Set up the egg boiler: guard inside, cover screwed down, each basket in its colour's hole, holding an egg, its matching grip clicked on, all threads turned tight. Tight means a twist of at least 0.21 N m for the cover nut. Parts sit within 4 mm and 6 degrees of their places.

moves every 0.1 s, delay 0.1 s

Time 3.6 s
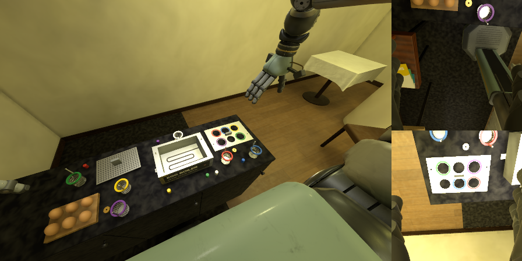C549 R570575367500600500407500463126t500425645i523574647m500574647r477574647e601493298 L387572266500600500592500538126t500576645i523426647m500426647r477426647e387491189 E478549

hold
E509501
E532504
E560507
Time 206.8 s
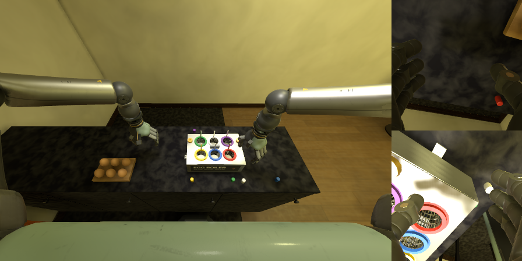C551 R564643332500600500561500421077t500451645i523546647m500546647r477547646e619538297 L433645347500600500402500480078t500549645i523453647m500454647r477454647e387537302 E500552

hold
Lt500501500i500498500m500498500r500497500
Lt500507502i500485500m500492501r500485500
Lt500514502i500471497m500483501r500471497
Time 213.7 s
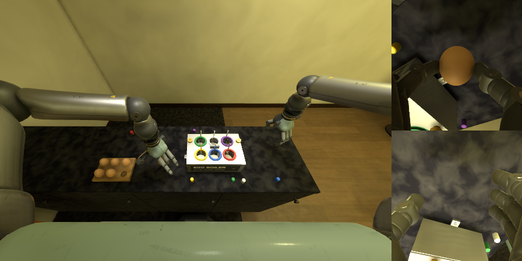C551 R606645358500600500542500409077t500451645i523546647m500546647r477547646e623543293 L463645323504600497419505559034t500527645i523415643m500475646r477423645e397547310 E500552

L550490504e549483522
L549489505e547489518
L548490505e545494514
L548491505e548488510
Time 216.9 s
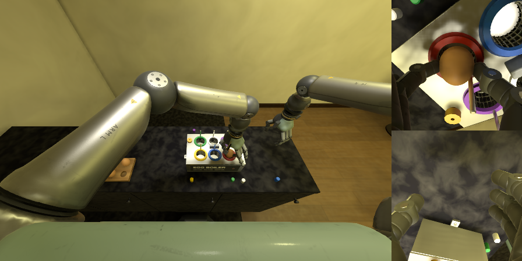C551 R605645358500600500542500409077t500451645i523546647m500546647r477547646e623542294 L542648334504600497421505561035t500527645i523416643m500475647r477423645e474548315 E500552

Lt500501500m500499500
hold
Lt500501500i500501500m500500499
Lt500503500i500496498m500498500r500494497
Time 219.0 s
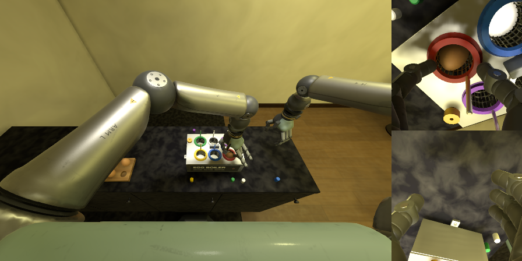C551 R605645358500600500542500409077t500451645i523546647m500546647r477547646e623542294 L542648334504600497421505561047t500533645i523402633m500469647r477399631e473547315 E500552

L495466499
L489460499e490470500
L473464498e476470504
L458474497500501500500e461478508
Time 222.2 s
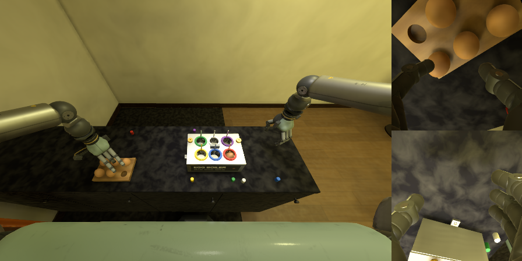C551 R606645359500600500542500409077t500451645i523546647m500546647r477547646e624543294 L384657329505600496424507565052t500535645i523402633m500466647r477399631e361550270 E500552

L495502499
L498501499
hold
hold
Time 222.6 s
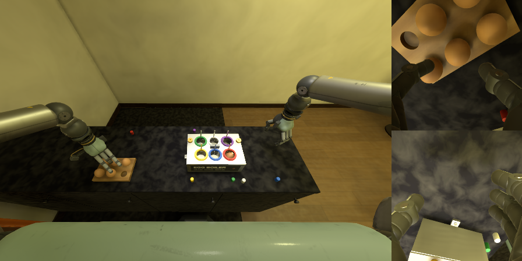C551 R606645359500600500542500409077t500451645i523546647m500546647r477547646e624543294 L382657329505600496424506565052t500535645i523402633m500466647r477399631e361550270 E500552

L501500499
hold
L502500499
hold
L502500499
hold
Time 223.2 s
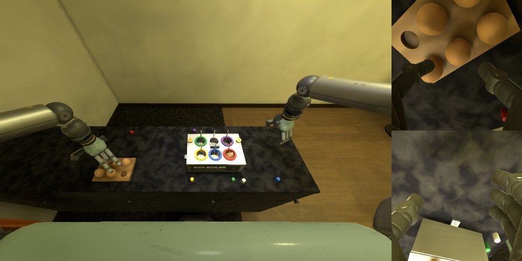C551 R606645359500600500542500409077t500451645i523546647m500546647r477547646e624543294 L382657329505600496424506565052t500535645i523402633m500466647r477399631e361550270 E500552

hold
L502508501500501500500
L504517503
L503524503500501500500
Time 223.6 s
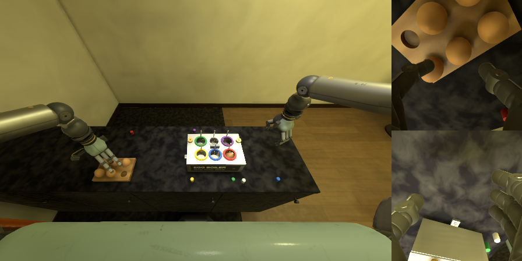C551 R606645359500600500542500409077t500451645i523546647m500546647r477547646e624543294 L383659330505600496425506566052t500535645i523402633m500466647r477399631e362551272 E500552

L502526501t500498500m500502500r500498498
L501523499t500495500m500505500
L500516498501500500500
L500509498t500495500m500505500r500498498
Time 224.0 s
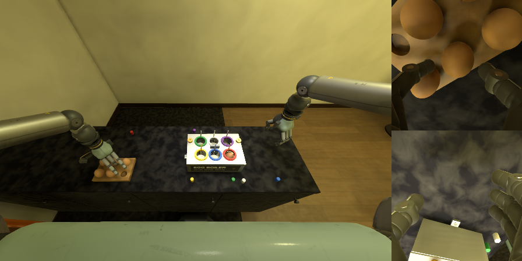C551 R606645358500600500542500409077t500451645i523546647m500546647r477547646e624543294 L383669330504600496425506566047t500533645i523402633m500469647r477399631e364555275 E500552

Lt500495500m500505500e500505499
Lt500495500m500505500
L500500499t500495500m500505500
Lt500498499m500503499
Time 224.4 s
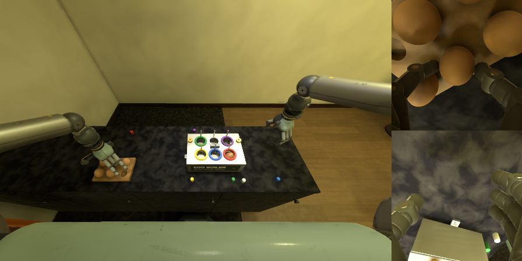C551 R606645359500600500542500409077t500451645i523546647m500546647r477547646e624542294 L383670330505600496425506566039t500529645i523402633m500473647r477400632e363556275 E500552

Lt500495499i500497498m500508498r500499499
Lt500492497i500501501m500513496r500503502
Lt500491497i500505504m500513496r500506505
Lt500490497i500507506m500513496r500506505
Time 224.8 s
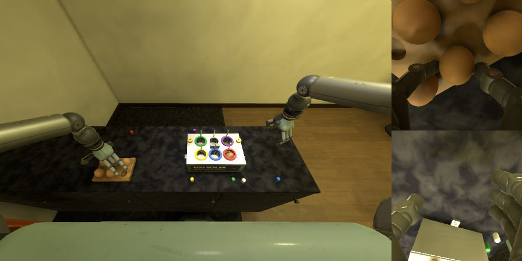C551 R606645359500600500542500409077t500451645i523546647m500546647r477547646e624542294 L383670330505600496425506566037t500529645i523401632m500474646r477402633e363556275 E500552

Lt500491498i500507505r500504503
Li500505504r500504503
hold
L501499499
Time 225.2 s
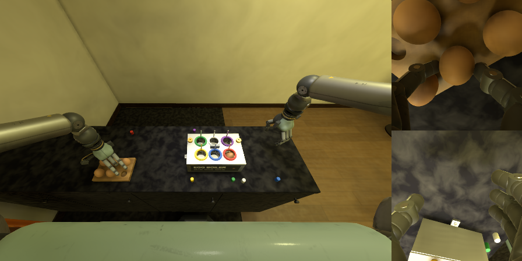C551 R606645359500600500542500409077t500451645i523546647m500546647r477547646e624542294 L383670330505600496425506566036t500528645i523411640m500474646r477409639e363556275 E500552

L501490499
L504480500
L514473501i500501501r500501501
L526470503
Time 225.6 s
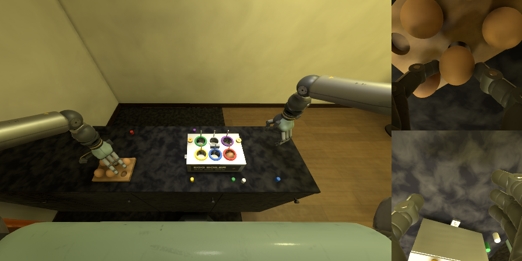C551 R606645358500600500542500409077t500451645i523546647m500546647r477547646e624542294 L385664331505600496425506566036t500528645i523410640m500474646r477410640e363554273 E500552

L539473505
L546480505499499501500e512489523
L550484506
L550487507500499500500
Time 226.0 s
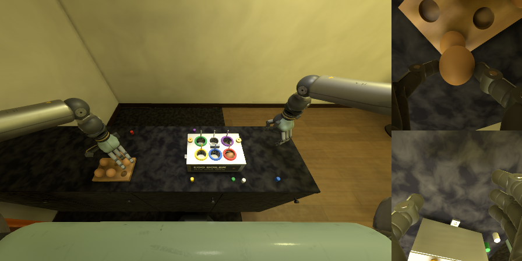C551 R606645359500600500542500409077t500451645i523546647m500546647r477547646e624543294 L403653334504600496425505565036t500528645i523412641m500474646r477411640e367550281 E500552

L549488506
L550488506500499499500
L550488507e527492531
L550488507500499500500
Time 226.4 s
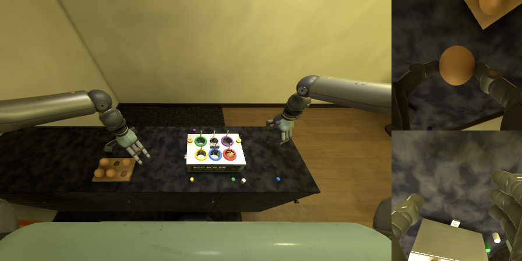C551 R606645358500600500542500409077t500451645i523546647m500546647r477547646e624543294 L425648337504600496424506564036t500528645i523413641m500474646r477411640e376548293 E500552

L551488507500499500500
L550489506500499500500e535486529
L549488506500499500500e539483528
L549487507e538489525
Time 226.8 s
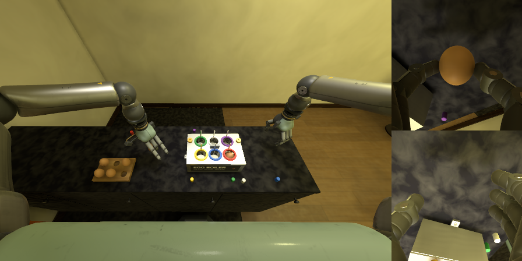C551 R606645358500600500542500409077t500451645i523546647m500546647r477547646e623542293 L447642341504600496423505563036t500528645i523413641m500474646r477411640e391543306 E500552

L550488506500499499500e540487522
L550489506e544483520
L550488507500499500500e545485518
L548488507
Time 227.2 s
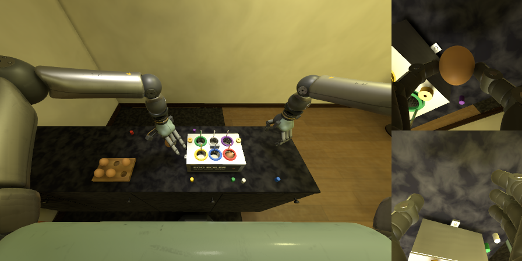C551 R606645358500600500542500409077t500451645i523546647m500546647r477547646e623542293 L470637345505600496422506562036t500528645i523413641m500474646r477411640e409537315 E500552

L549487507501499500500
L549488507
L549488507500499499500e550491507
L548489506e553486503
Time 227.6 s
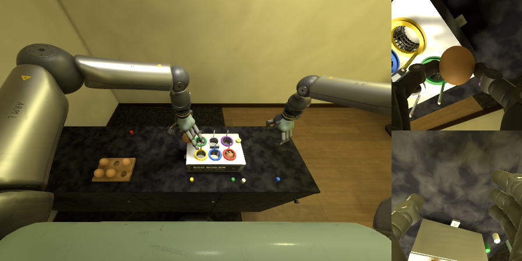C551 R606645358500600500542500409077t500451645i523546647m500546647r477547646e623542293 L492631349504600496421506561036t500528645i523413641m500474646r477411640e430535320 E500552

L548489506501499500500e553489500
L548490507501499500500e553497498
L546496507e552503496
L541505505500499499500
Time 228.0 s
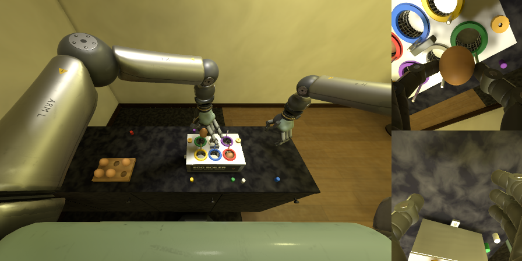C551 R605645358500600500542500409077t500451645i523546647m500546647r477547646e623542293 L514626352504600496420505560036t500528645i523413641m500474646r477411640e452533319 E500552

L527512503
L511515501
L502510499
L498504498
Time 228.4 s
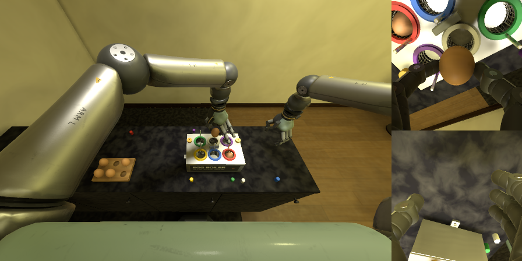C551 R605645358500600500542500409077t500451645i523546647m500546647r477547646e622542293 L524631354505600496420506559036t500528645i523413641m500474646r477411640e460537318 E500552

hold
hold
hold
hold
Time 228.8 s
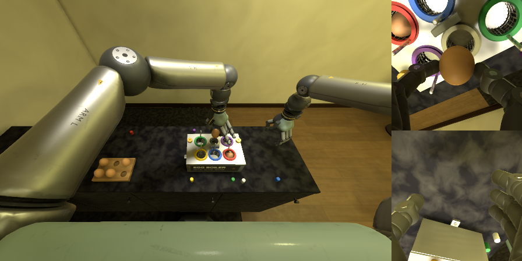C551 R605645358500600500542500409077t500451645i523546647m500546647r477547646e623542293 L524632354505600496420506559036t500528645i523413641m500474646r477411640e460537319 E500552

L498500499
L497500499
hold
hold
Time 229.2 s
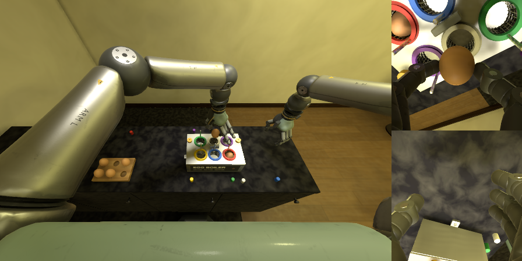C551 R605645358500600500542500409077t500451645i523546647m500546647r477547646e623542293 L524632354505600496420506559036t500528645i523413641m500474646r477411640e460537319 E500552

hold
L497511500
L496521501
L497529501
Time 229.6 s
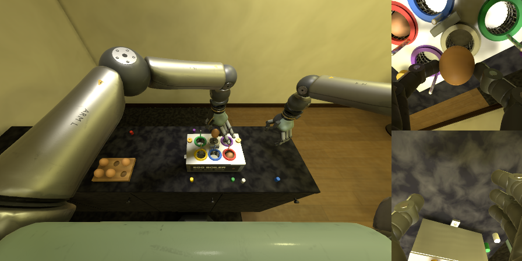C551 R605645358500600500542500409077t500451645i523546647m500546647r477547646e623542294 L523635355505600496420506559036t500528645i523413641m500474646r477411640e460540319 E500552

L498532500
L499527498
L499519498
L499509498
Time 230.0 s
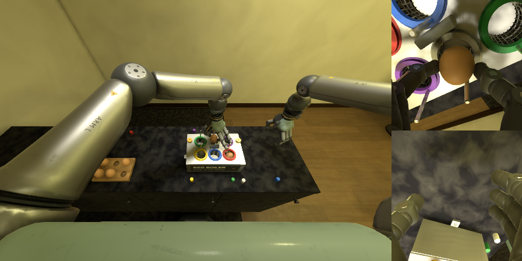C551 R605645358500600500542500409077t500451645i523546647m500546647r477547646e623542293 L523647355505600496420506559036t500528645i523413641m500475646r477411640e462547319 E500552

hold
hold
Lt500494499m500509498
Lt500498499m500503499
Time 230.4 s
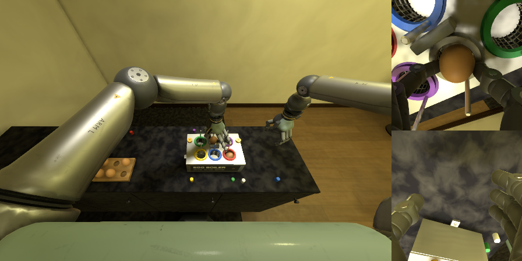C551 R605645358500600500542500409077t500451645i523546647m500546647r477547646e623542293 L523648355505600496420506559035t500527645i523413641m500475646r477411640e462548319 E500552

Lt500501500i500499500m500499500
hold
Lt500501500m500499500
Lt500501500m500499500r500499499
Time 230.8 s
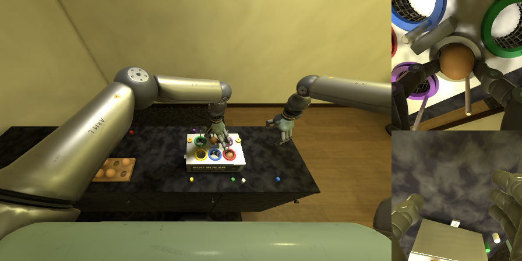C551 R605645358500600500542500409077t500451645i523546647m500546647r477547646e623542293 L523648355505600496420506559037t500528645i523413641m500474646r477411640e462548319 E500552

Lt500504500i500492495m500495500r500493495
Lt500504500i500489492r500489492
Li500490492r500492494
Li500492493r500495495
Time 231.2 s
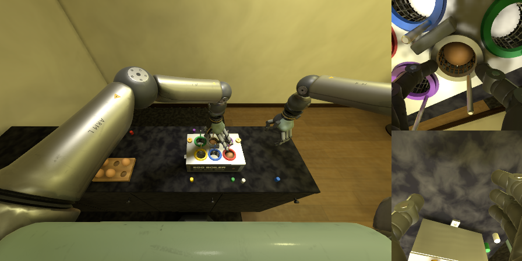C551 R605645358500600500542500409077t500451645i523546647m500546647r477547646e623542293 L523648355505600496420506559045t500532645i523404634m500469646r477403634e462548319 E500552

Li500494495r500496496
Lt500501500
Lr500492493
hold
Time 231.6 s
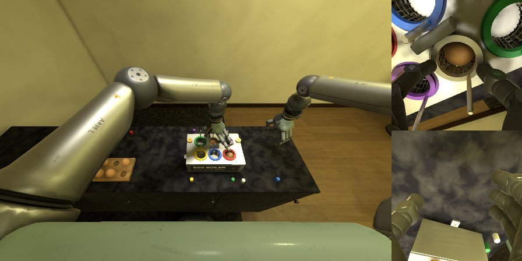C551 R605645358500600500542500409077t500451645i523546647m500546647r477547646e623542293 L523648355505600496420506559046t500533645i523397629m500469646r477402634e462548319 E500552

Lr500494494
L499499499t500502500m500498500r500498498
L499490499t500503500m500497500
L498479498r500497497
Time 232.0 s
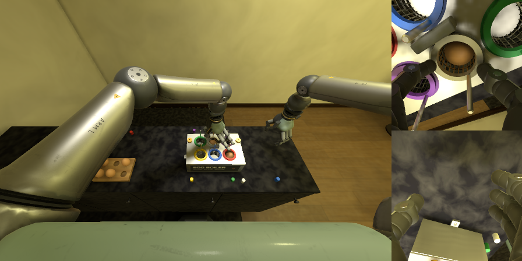C551 R605645358500600500542500409077t500451645i523546647m500546647r477547646e623542293 L524646355505600497420506559049t500534645i523397629m500468646r477399631e462546319 E500552

L494467497r500497497
L488459497500501501500e488470499
L474463494500502501500e476469500
L460474492500503500500e460475501
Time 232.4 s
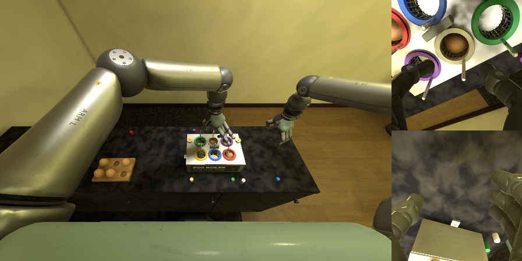C551 R605646358500600500542500409077t500451645i523546647m500546647r477547646e622543293 L518631354504600497421505561051t500535645i523397629m500466646r477399631e453535320 E500552

L450488490
L445500490500502500500
L445507489499503500500
L446509489499503500500
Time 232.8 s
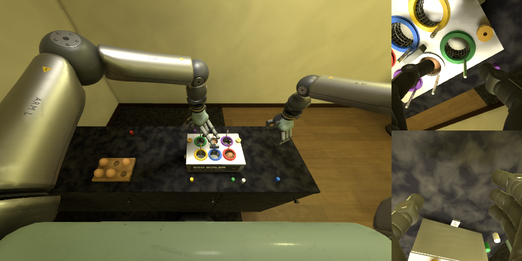C551 R605645358500600500542500409077t500451645i523546647m500546647r477547646e623542293 L496628350505600497423506564051t500535645i523397629m500466646r477399631e431531319 E500552

L447510489500503501500
L447510489500503501500e457497489
L447509490500502500500
L446509489500502500500
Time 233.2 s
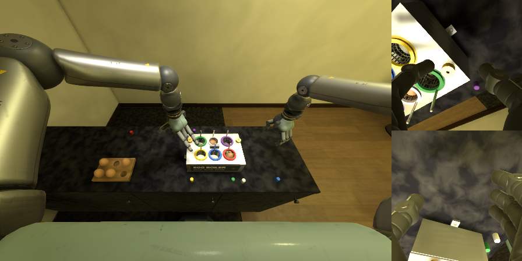C551 R606645358500600500542500409077t500451645i523546647m500546647r477547646e623542293 L472632345504600497426505567051t500535645i523397629m500466646r477399631e410531314 E500552

L446510489500503500500
L446510490
L446510490500502500500e464501478
L447510489500503500500
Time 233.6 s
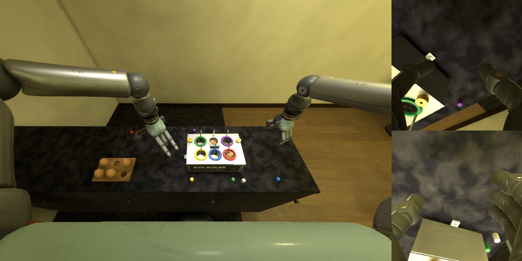C551 R606645358500600500542500409077t500451645i523546647m500546647r477547646e623542293 L449636341504600497428505569051t500535645i523397629m500466646r477399631e392533304 E500552

L447509489500503501500
L446510489500502501500
L447509491500502500500
L447510490500503500500e472511471
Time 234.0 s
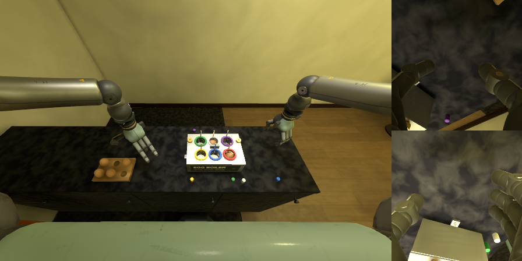C551 R606645358500600500542500409077t500451645i523546647m500546647r477547646e623543294 L425640337504600497431505572051t500535645i523397629m500466646r477399631e376536292 E500552

L448510490e474514471
L451509490500502500500e479511473
L458508492500502500500
L468506494500502501500
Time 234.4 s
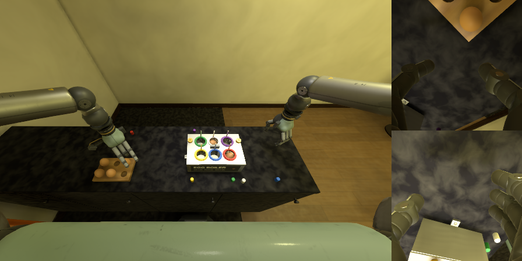C551 R606645358500600500542500409077t500451645i523546647m500546647r477547646e624543294 L404644333504600496434505575051t500535645i523397629m500466646r477399631e366541279 E500552

L479504495500502501500
L487503497
L494501498
hold
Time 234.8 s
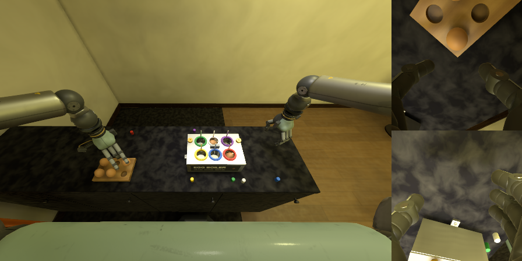C551 R606645359500600500542500409077t500451645i523546647m500546647r477547646e624543294 L398645331503600496435505576051t500535645i523397629m500466646r477399631e364542275 E500552

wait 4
L501501499
hold
hold
hold
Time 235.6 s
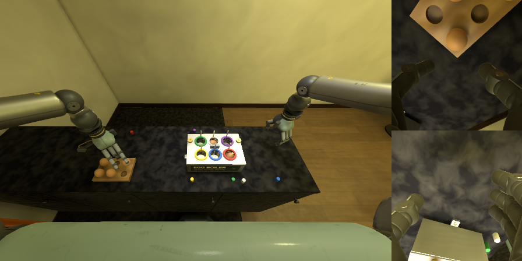C551 R606645359500600500542500409077t500451645i523546647m500546647r477547646e623543294 L398645331503600496435505576051t500535645i523397629m500466646r477399631e364542275 E500552

B496500500
B486499500
B476499500
B476499500
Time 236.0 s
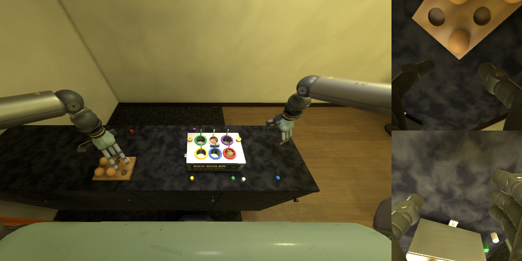C552 R606646357500600500542499409077t500451645i523546647m500546647r477547646e624542291 L398646330503600496435505576051t500535645i523397629m500466646r477399631e364542273 E500552

B486499500
hold
hold
hold
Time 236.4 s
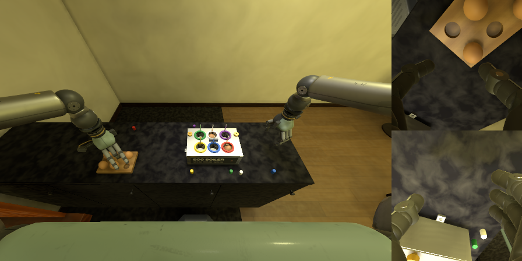C551 R606645360500600500542500409077t500451645i523547647m500546647r477547646e623543296 L398645333503600496435505576051t500535645i523397629m500466646r477399631e364543278 E500552

hold
hold
hold
hold
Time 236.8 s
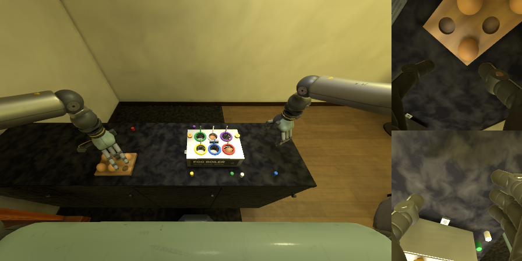C551 R606645358500600500542500409077t500451645i523547647m500546647r477547646e624542293 L398645331503600496435505576051t500535645i523397629m500466646r477399631e364542275 E500552

hold
hold
R500502501 L493508498
L484514491
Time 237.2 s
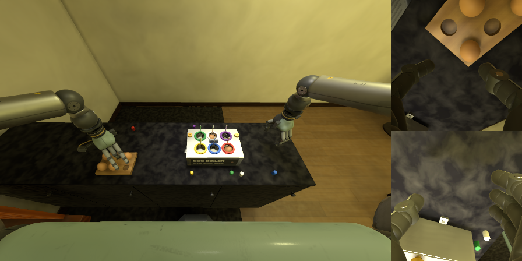C551 R606646358500600500542500409077t500451645i523546647m500546647r477547646e623543293 L397647331503600496435505576051t500535645i523397629m500466646r477399631e364543274 E500552

L477520486500500499500e491516485
L474523485
L477521486
L483516491500500500500e497509493
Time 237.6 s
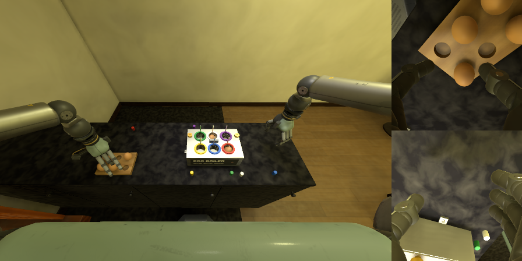C551 R606645359500600500542500409077t500451645i523547647m500546647r477547646e624543294 L387655325504600496435506576051t500535645i523397629m500466646r477399631e361549268 E500552

L492508496e500507497
hold
hold
hold
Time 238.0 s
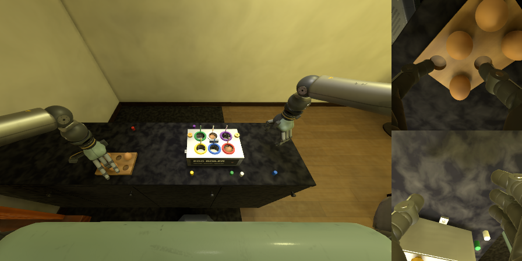C551 R606645358500600500542500409077t500451645i523547647m500546647r477547646e624543294 L384657324504600495435506576051t500535645i523397629m500466646r477399631e360551267 E500552

hold
L500501499
L499505499
L497512498500499500500
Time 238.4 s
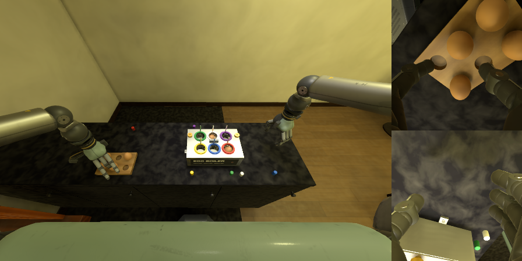C551 R606645359500600500542500409077t500451645i523546647m500546647r477547646e624543294 L384658324504600495435506576051t500535645i523397629m500466646r477399631e360551267 E500552

L497519497
L498525497
L500525499t500497500m500503500r500498498
L501520500t500495500m500504500
